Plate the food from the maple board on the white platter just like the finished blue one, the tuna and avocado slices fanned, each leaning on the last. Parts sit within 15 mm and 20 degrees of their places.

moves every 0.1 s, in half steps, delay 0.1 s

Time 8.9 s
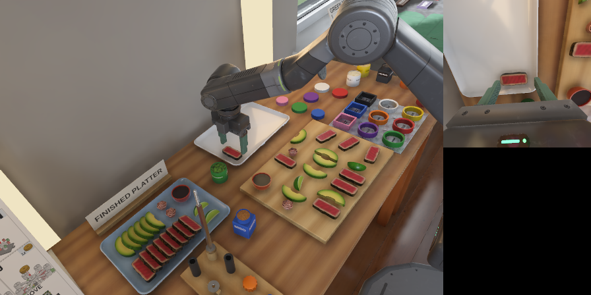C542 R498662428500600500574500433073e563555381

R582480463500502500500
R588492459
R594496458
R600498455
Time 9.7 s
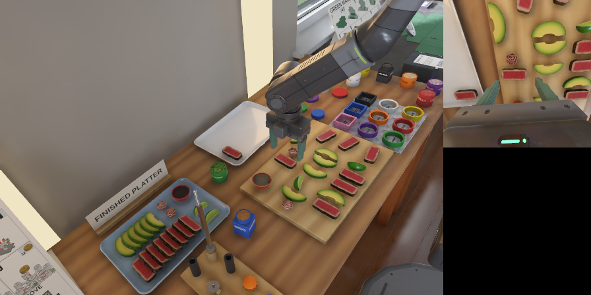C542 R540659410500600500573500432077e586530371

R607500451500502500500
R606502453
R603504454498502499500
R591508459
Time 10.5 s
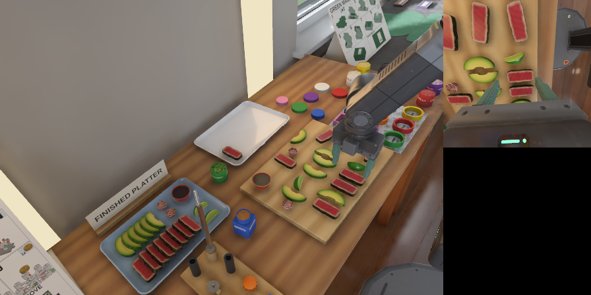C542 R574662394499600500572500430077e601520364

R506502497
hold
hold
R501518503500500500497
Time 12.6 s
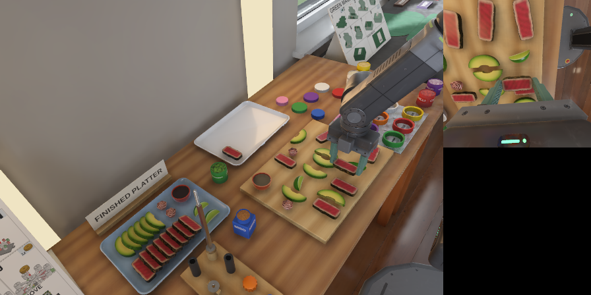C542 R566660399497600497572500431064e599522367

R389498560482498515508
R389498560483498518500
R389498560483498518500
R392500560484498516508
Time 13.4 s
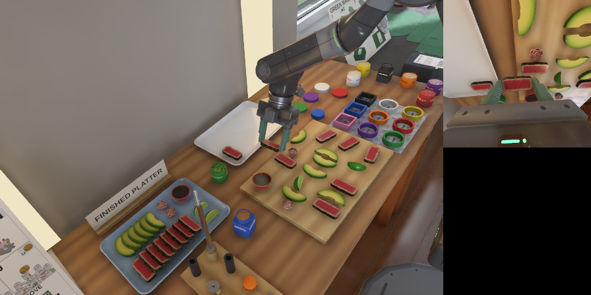C542 R518659424476593472574499433064e578545390

R416512545491500513500
R430514537493500508500
R449514527
R468512517499502502500
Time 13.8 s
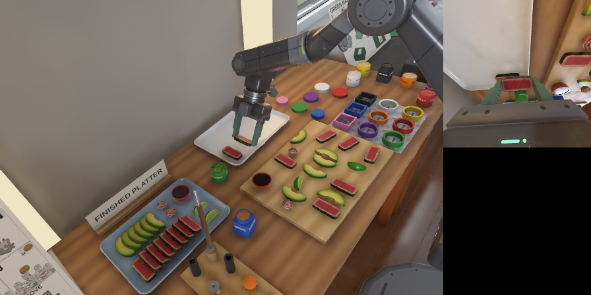C542 R501662434470589465575499434065e571558398

R485504507
hold
hold
hold
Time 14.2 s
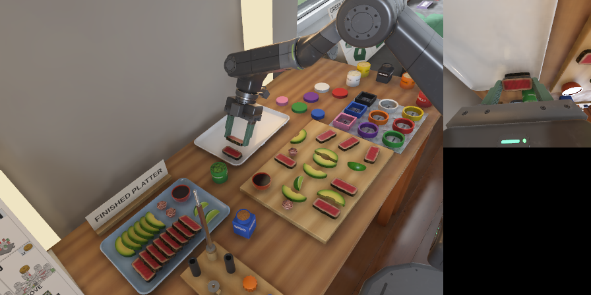C542 R497664435469589465574500433065e569560398

R500514496
R498528495
R498528495
R499520497
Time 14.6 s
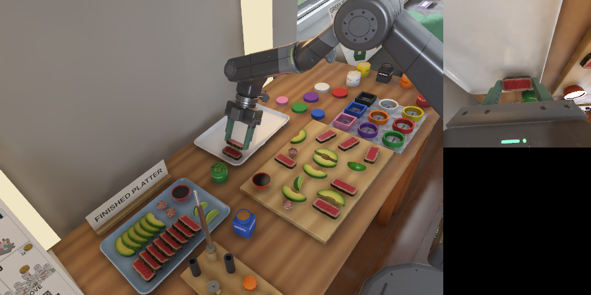C542 R497668435469589465574500433065e568562399

R501514498
R503508499502500501510
R503502499502500501509
hold
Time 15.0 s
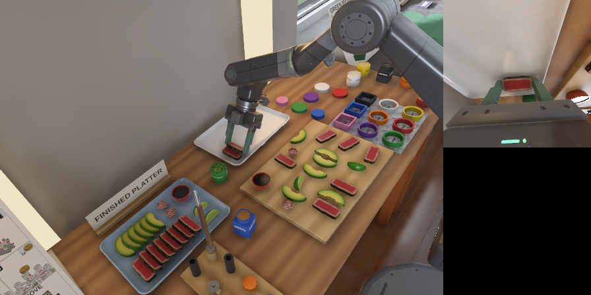C542 R497670435469589466574500433065e568563399

R501500498
R501494498
R505480503
R512464507500498500500
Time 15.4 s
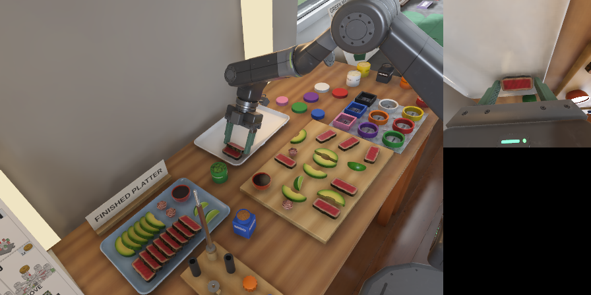C542 R497669435469589466574500433074e568562399

R535452510504492500500
R560450510512482502504
R588462505523462504500
R609482501531444501500
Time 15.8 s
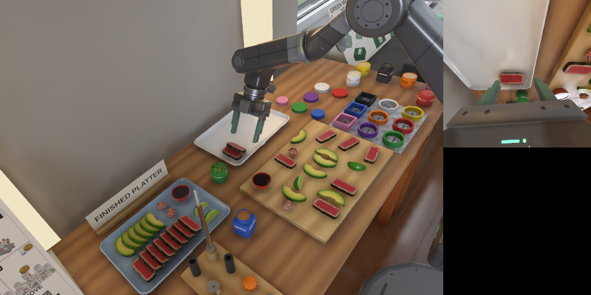C542 R509660437473591470584507446074e576552397

R618494501535436499500
R621498500535434499500
R622500498532432495500
R622500498530430491500
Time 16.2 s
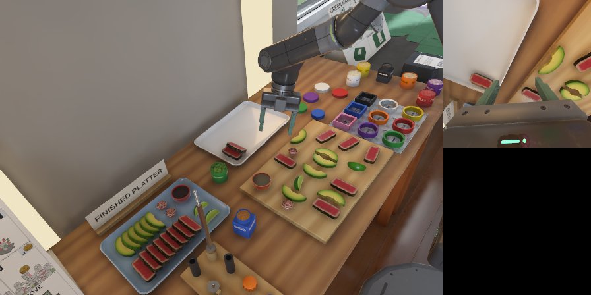C542 R535659437485597484599514494078e586539391

R619502499526430489500
R614506501525432488500
R602510501520446488500
R584514500512464491500
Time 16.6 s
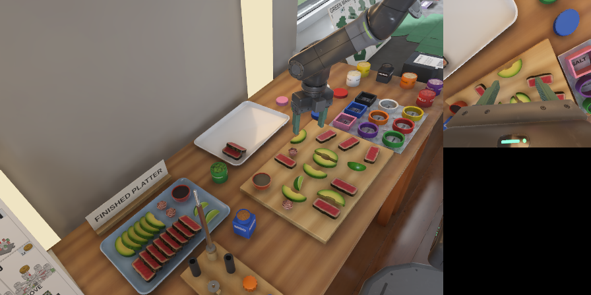C542 R557660437496600496592506539078e593533388

R562512500506480494500
R542508502504492497500
R521504500
R508502498
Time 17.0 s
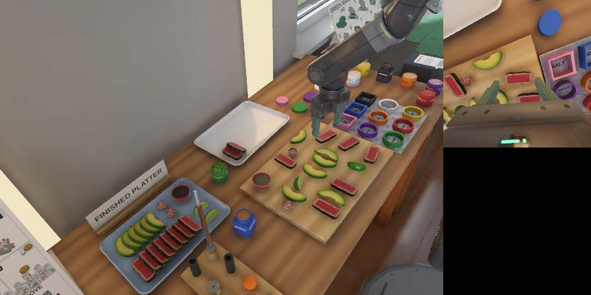C542 R569663438499600500586501551078e597531388

hold
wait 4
R499498497
hold
hold
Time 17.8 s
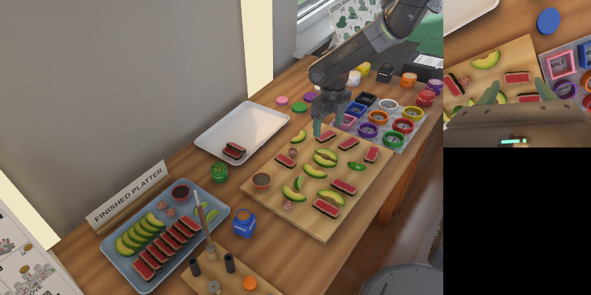C542 R569663437500600500586500550078e597531388

hold
R502518501500500500497
R502534501
R502534501
R503522499
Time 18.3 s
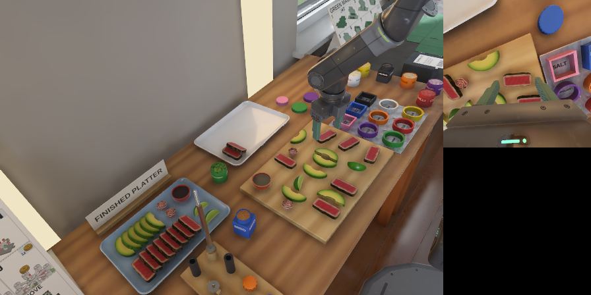C542 R569667438500600500586500550078e595533390

R501510498500498500497
hold
R501498498500500500497
hold
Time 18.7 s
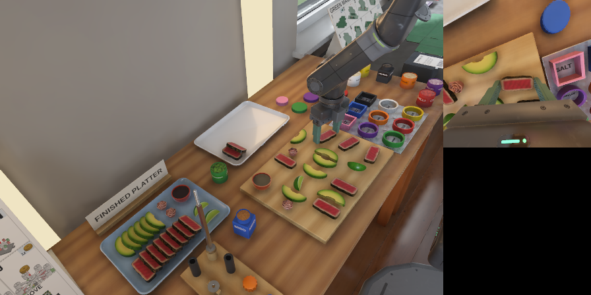C542 R569670438500600500586500551069e593535392

R501498498500500500497
hold
hold
R501496498
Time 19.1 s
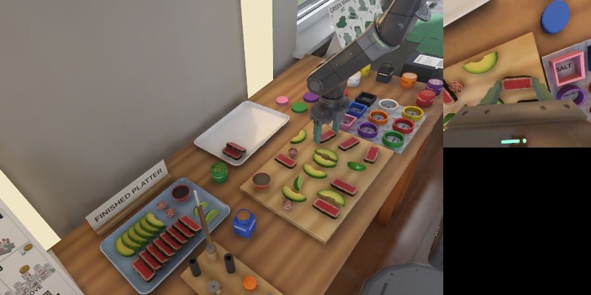C542 R569670438500600500586500551067e593535392

R501478498500500500497
R496458500500504500496
R462450499495516504508
R423456499489534508500
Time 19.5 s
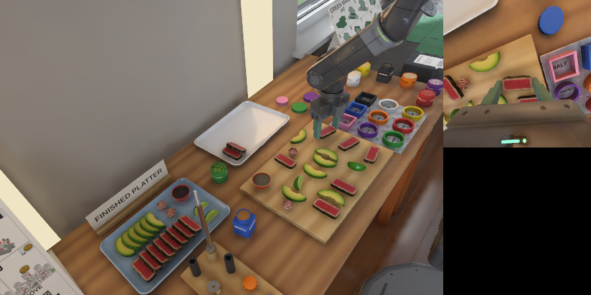C542 R567664438499600499587501549065e595532390

R392474502481556510508
R375490502474572513500
R371498502468578512500
R369498501466580509500
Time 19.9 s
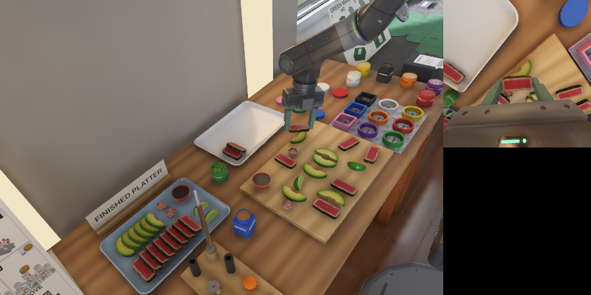C542 R540659438487598484599513497065e588539392

R369502501463580505500
R372506501460576503500
R387512502465562501500
R403516502473546499500
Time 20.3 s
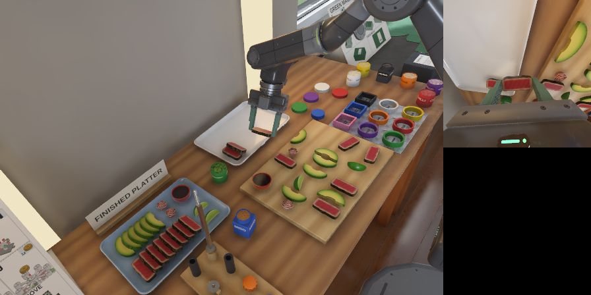C542 R513661439473591469583505444064e577552398

R428516502484528500500
R454514500493512501500
R479506500
R494502499
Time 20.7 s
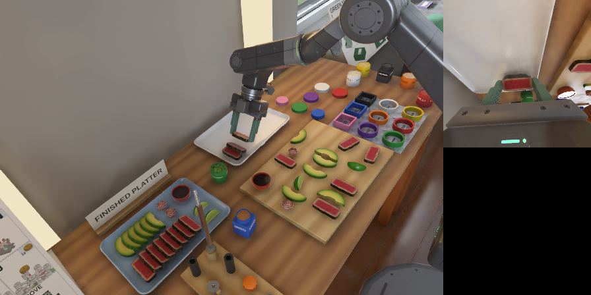C542 R501663439470589465575500434064e572559400

hold
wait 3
R503498499
R504498500
hold
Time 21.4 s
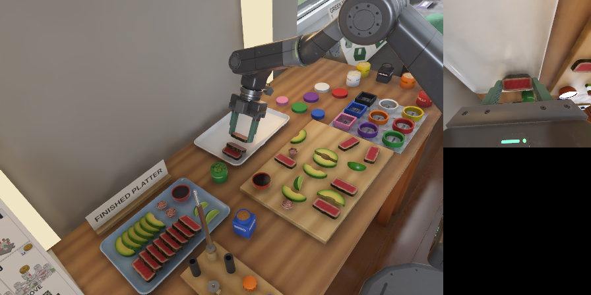C542 R501664439469589465575500434064e571560400

hold
hold
R497512496
R496526495
R497528496
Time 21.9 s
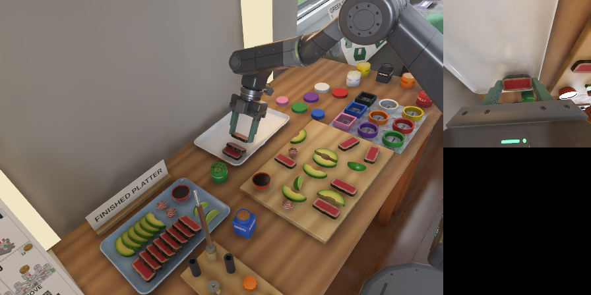C542 R501666439470589465575500434064e570562401

R499520497
R501514498
R501508498500502500510
R501502498500502500509
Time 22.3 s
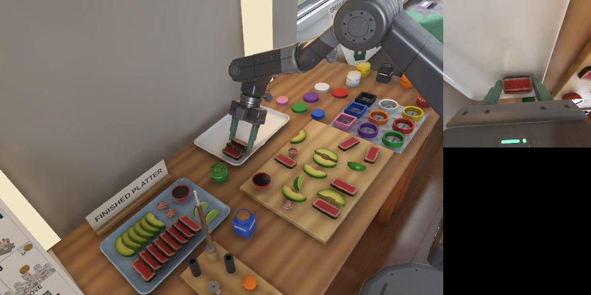C542 R500670438469589465575500434064e569563401

R501500498500500500500
hold
R503494499
R507478504
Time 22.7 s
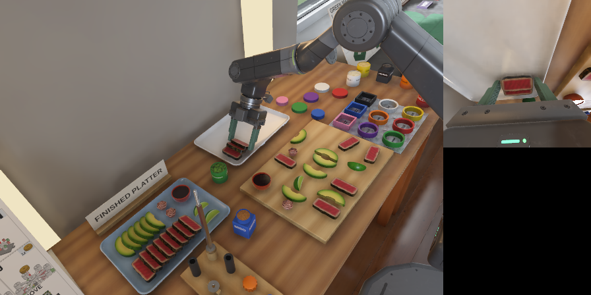C542 R500670438469589465575500434073e569563401

R513460505
R533450490501500498500
R555450471505500496504
R570466452508500493500
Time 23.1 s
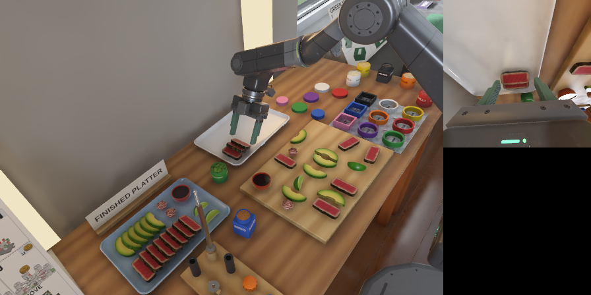C542 R504664438470589466575500434073e572558400

R578484438511502488500
R582496429515502485500
R585498424515500485500
R589498421516500484500
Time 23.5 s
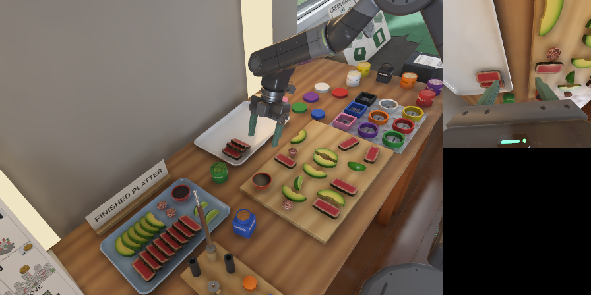C542 R520659426476593474574500433077e581542389

R592498420516502484500
R594498419518502485500
R594500419519500483500
R595502418517500482500
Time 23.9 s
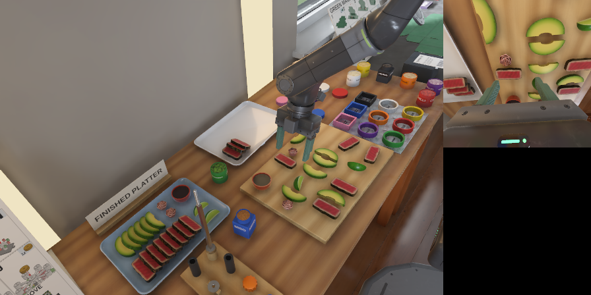C542 R540659409486598486573500432077e589529375

R592506420516502484500
R584508430513502489500
R574512440509500491500
R555512457
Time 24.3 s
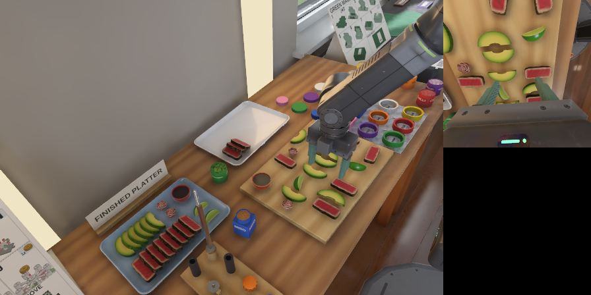C542 R559660392497600498573501431077e596522362

R536510472
R519506486
hold
hold
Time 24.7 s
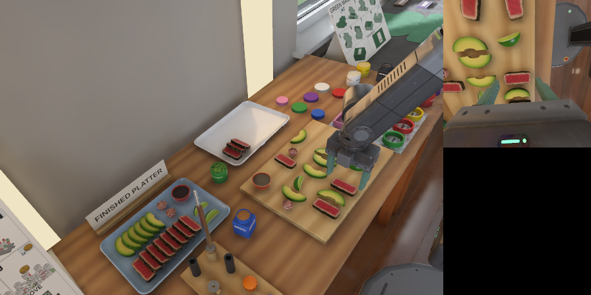C542 R568663385499600500573500431077e598521359

hold
hold
R500518500501502498497
R501536498501504498496
R501534498
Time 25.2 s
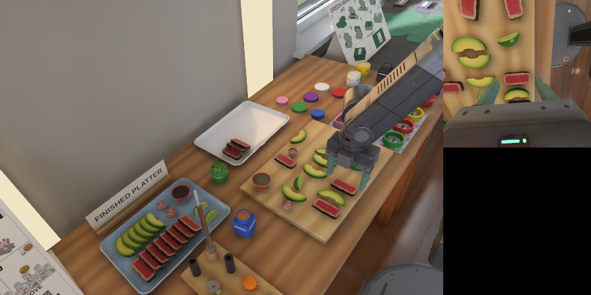C542 R568664385500600500572500431077e596522359

R500522500
R502510501
R503502499500500500497
hold
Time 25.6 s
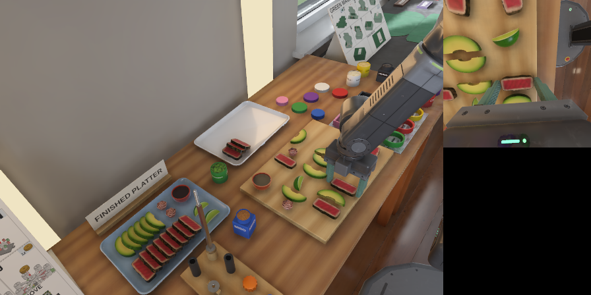C542 R567670385500600500571500430073e591525361

R501500498500500500497
R500500500
R500500500500500500497
hold
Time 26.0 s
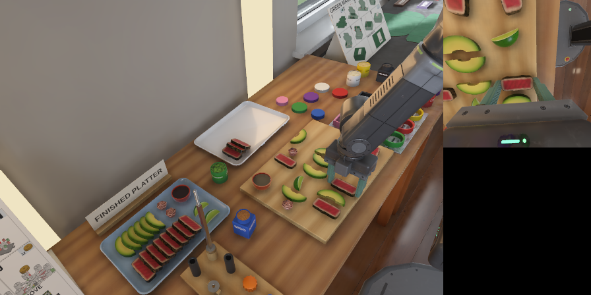C542 R568670385501600500571500430068e591525361

R502496501
R502478501
R498460504499500502497
R476452523498500504496
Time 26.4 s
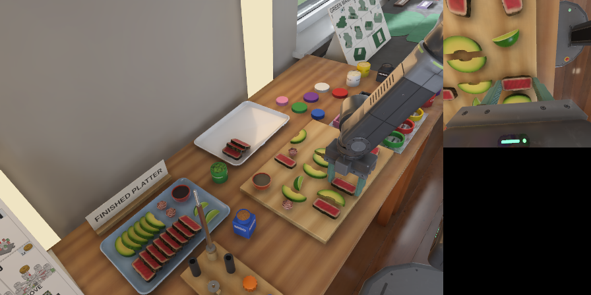C542 R567667385501600500571500430066e595522360

R448456549494498506508
R426472569488498509500
R415490581486498513508
R410498585484498516500
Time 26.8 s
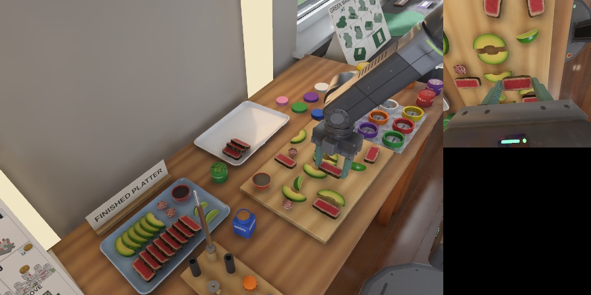C542 R555659397495600494572499431064e594524367

R411498583484498516500
R411498583484498516500
R412500582483498518500
R415500581483498518500
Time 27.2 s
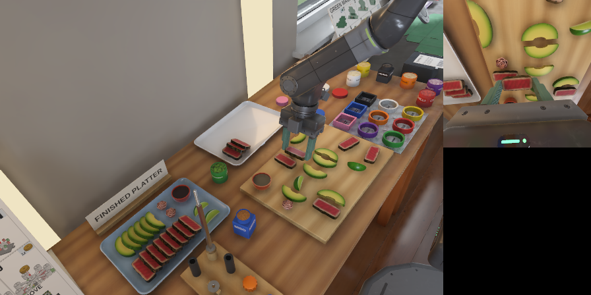C542 R537659413485597483573499432064e588531378

R417500577484498516500
R420504575485500515500
R425508571486500513500
R434512562490500510500
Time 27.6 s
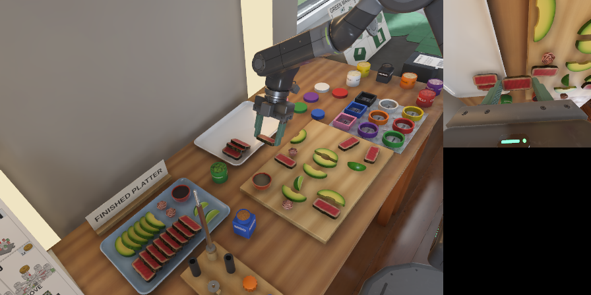C542 R517660432474591469574499433064e578549396

R444514552495500509500
R460512535499500506500
R474508522
R487504511
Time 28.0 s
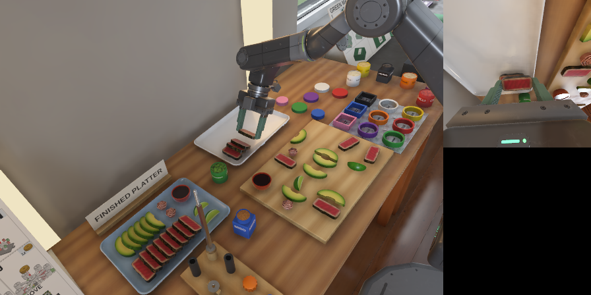C542 R506663442469589465575500434064e573559402

R496500503500500500500
hold
hold
R499514497
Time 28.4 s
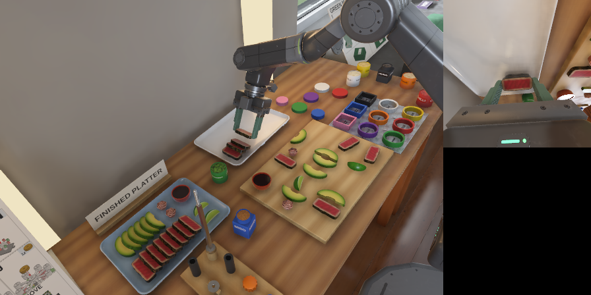C542 R505664443469589465575500434064e573560403

R498526495
R498528495
R499520497
R501514498
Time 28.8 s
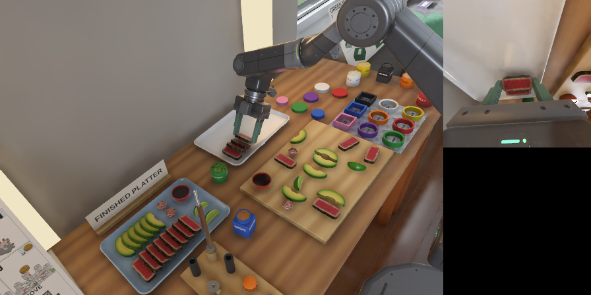C542 R504669442469589465575500434064e572562403

R501508498500500500510
R501502498500500500509
hold
hold
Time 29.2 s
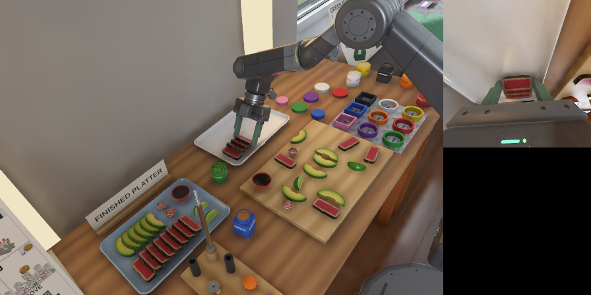C542 R504670442470589465575500434068e571564404

R503496499
R507478504
R515458506502498501500
R545448502506490501500
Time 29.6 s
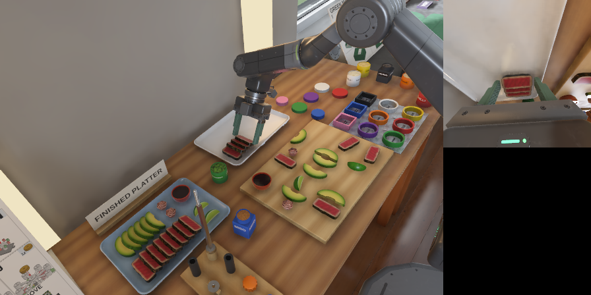C542 R505667443469589465575500434073e572563404

R576450494512478502504
R600466484523462504500
R612486475531448501500
R620498468534440500500
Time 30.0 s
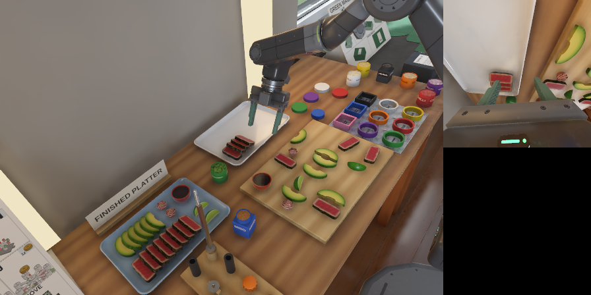C542 R525659440476593473589511457073e583546398

R625500468533436498500
R629500468531432494500
R629500468530430491500
R627502467528430490500
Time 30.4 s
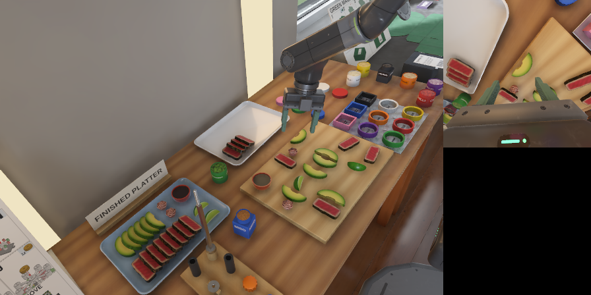C542 R549659435487598485599514501077e591536391

R625504468525434488500
R616508472518446487500
R599512477513460489500
R572514485508478493500
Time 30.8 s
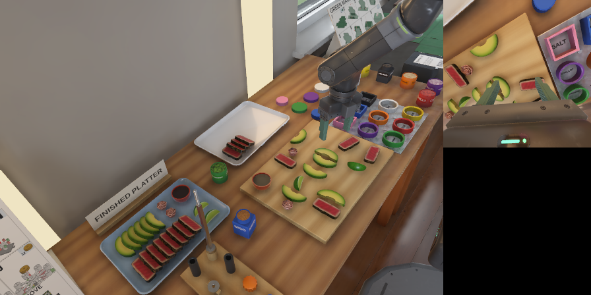C542 R577661428499600498588502548077e602526383

R547512489504490497500
R523506495
R508500498
hold
